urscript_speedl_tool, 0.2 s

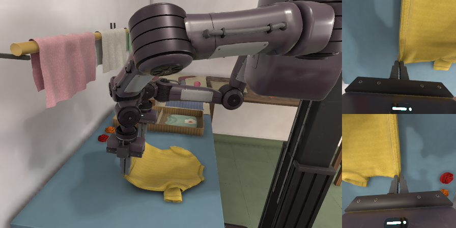R -97 470 822, -5 100 1, -99 -5 11, 4. L -124 469 588, -6 100 1, 99 6 -11, 3. Base. Camera 547, 2 40 91, 100 -6 0

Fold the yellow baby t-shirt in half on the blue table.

speedl(in_tool([-0.002, 0.056, 0.061, 0.06, 0.00, 0.00]), a=5) # right
rq_move(243) # right
speedl(in_tool([-0.004, -0.058, 0.062, -0.10, -0.01, 0.04]), a=5) # left
rq_move(255) # left
set_base([0.000, 0.000, 0.00])
